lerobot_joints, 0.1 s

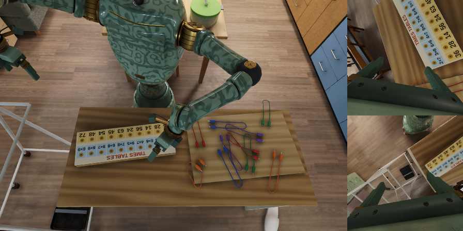R joints 137 47 -112 87 160 -125 81, 483 -302 1232, 0 0 -100, 0 100 0, 110. L joints 119 59 -110 101 -98 73 -86, 541 272 1097, 32 -29 -90, -90 20 -38, 110. Torso joints 354. Base. Camera 763 375 1849, -45 -12 -89, -33 94 4
{"right_j1.pos": 136.8, "right_j2.pos": 46.9, "right_j3.pos": -112.2, "right_j4.pos": 87.1, "right_j5.pos": 159.8, "right_j6.pos": -124.6, "right_j7.pos": 80.7, "right_grip.pos": 100, "left_j1.pos": 118.5, "left_j2.pos": 58.6, "left_j3.pos": -110.3, "left_j4.pos": 100.6, "left_j5.pos": -97.7, "left_j6.pos": 72.6, "left_j7.pos": -85.8, "left_grip.pos": 100, "t1.pos": 354.0, "forward.pos": 0.0, "left.pos": 0.0, "turn_left.pos": 0.0}

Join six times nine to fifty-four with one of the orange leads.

{"right_j1.pos": 136.7, "right_j2.pos": 46.8, "right_j3.pos": -112.2, "right_j4.pos": 87.1, "right_j5.pos": 159.8, "right_j6.pos": -124.6, "right_j7.pos": 80.7, "right_grip.pos": 100, "left_j1.pos": 118.2, "left_j2.pos": 59.8, "left_j3.pos": -111.5, "left_j4.pos": 99.3, "left_j5.pos": -109.4, "left_j6.pos": 82.9, "left_j7.pos": -94.3, "left_grip.pos": 100, "t1.pos": 354.0, "forward.pos": 0.0, "left.pos": 0.0, "turn_left.pos": 0.0}
